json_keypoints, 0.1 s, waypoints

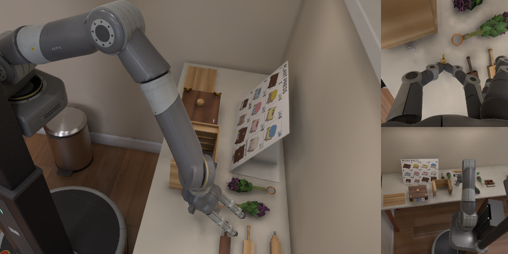R 119 -619 59, 26 -9 -96, -6 -100 8, 0, tips 0 -13 175, 30 117 163, 0 8 177, -30 118 163. Base. Camera -440 -749 1006, 65 25 -71, 43 -90 9
{"arm": {"points": [88.4, -608.4, 174.9, 119.6, -609.2, 58.6, 118.4, -629.1, 60.1], "thumb": [0.0, -13.0, 174.8], "index": [30.3, 117.2, 162.9], "middle": [0.0, 7.9, 177.3], "ring": [-30.3, 118.3, 162.6]}, "base": [0.0, 0.0, 0.000]}

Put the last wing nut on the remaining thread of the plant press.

{"arm": {"points": [88.8, -610.0, 229.5, 120.1, -609.8, 113.2, 119.0, -630.4, 114.7], "thumb": [0.0, -2.8, 170.5], "index": [30.3, 106.9, 169.5], "middle": [0.0, -9.0, 168.9], "ring": [-30.3, 107.5, 170.2]}}
